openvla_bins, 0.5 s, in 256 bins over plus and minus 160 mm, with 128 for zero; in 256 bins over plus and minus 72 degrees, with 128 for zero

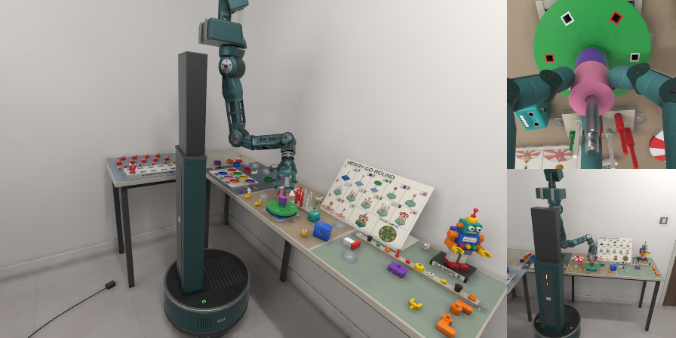R 145 106 1194, -9 95 32, 0 -32 95, 35, tips 0 -25 152, 22 13 152, -24 14 152. Base. Camera 1391, 9 -94 -32

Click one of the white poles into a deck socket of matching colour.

128 125 127 128 128 128 82 128 122 128 133 130 128 124 130 128 128 128 128
